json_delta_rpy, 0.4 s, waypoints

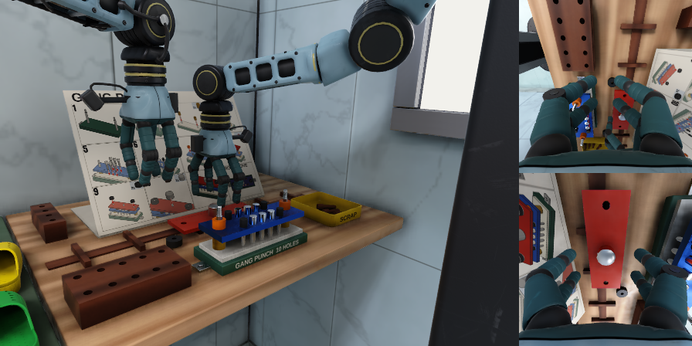R 489 -113 69, 0 0 -100, -100 -9 0, 77, tips 19 -47 131, 19 46 131, -19 47 131, -19 -47 131. L 411 48 151, 0 0 -100, 100 9 0, 22, tips 19 19 131, 19 -19 131, -19 -20 131, -19 19 131. Base. Camera -121 232 295, 77 -58 -25, -59 -80 3

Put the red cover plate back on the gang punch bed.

{"right": {"position": {"x": -0.4, "y": 0.1, "z": -45.9}, "rotation": {"roll": 0.1, "pitch": 0.0, "yaw": -0.5}, "grip": 0.70, "thumb": {"thumb_x": 0.0, "thumb_y": 0.2, "thumb_z": -0.1}, "index": {"index_x": 0.0, "index_y": 0.3, "index_z": 0.0}, "middle": {"middle_x": 0.0, "middle_y": 0.3, "middle_z": 0.0}, "ring": {"ring_x": 0.0, "ring_y": -0.5, "ring_z": -0.2}}, "left": {"position": {"x": -0.7, "y": -0.8, "z": -0.6}, "thumb": {"thumb_x": 0.0, "thumb_y": -0.1, "thumb_z": 0.0}, "index": {"index_x": 0.0, "index_y": 0.5, "index_z": 0.2}, "middle": {"middle_x": 0.0, "middle_y": 0.2, "middle_z": 0.0}, "ring": {"ring_x": 0.0, "ring_y": -0.3, "ring_z": 0.0}}}
